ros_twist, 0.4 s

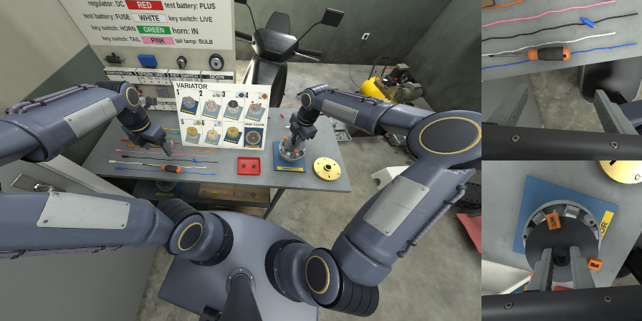R 520 -81 125, 0 0 -100, -82 -57 0, 20. L 273 403 202, 0 0 -100, -3 -100 0, 80. Base. Head 17 59. Camera 38 21 676, 50 15 -85, 29 -96 0

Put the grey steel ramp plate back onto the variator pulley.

right_twist: {linear: {x: -0.002, y: 0.001, z: -0.017}, angular: {x: 0.00, y: 0.00, z: 0.02}}
right_gripper: {position: 0.014}
left_twist: {linear: {x: 0.000, y: 0.000, z: 0.000}, angular: {x: 0.00, y: 0.00, z: 0.00}}
left_gripper: {position: 0.080}
cmd_vel: {linear: {x: 0.000, y: 0.000}, angular: {z: 0.000}}
head: {pan: 0.00, tilt: 0.00}
